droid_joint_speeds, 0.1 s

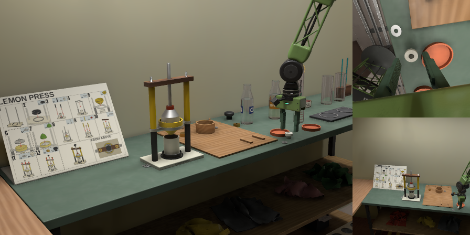R joints 3 26 133 1 21 -62, 609 -25 37, 0 0 -100, 86 -52 0, 50. Torso joints 560. Base. Camera 583 1677 536, 27 -93 -25, -96 -27 -3

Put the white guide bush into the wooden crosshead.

[0.01, 0.07, 0.04, 0.01, -0.12, -0.02, 0.52, 0.001, -0.003, -0.002, 0.00]
